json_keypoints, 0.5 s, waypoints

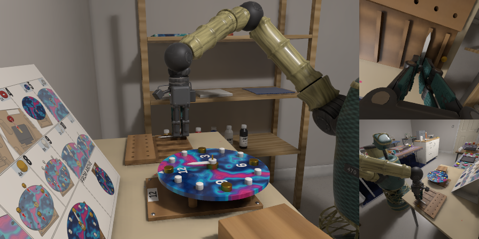R 692 -201 36, -1 0 -100, -10 -100 1, 11. Camera 889 598 284, -23 -94 -25, -97 24 -2
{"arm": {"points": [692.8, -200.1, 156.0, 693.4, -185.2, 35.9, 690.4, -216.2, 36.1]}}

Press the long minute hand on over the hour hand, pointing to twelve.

{"arm": {"points": [696.3, -124.0, 205.4, 696.8, -110.7, 85.3, 694.1, -138.6, 85.5]}}
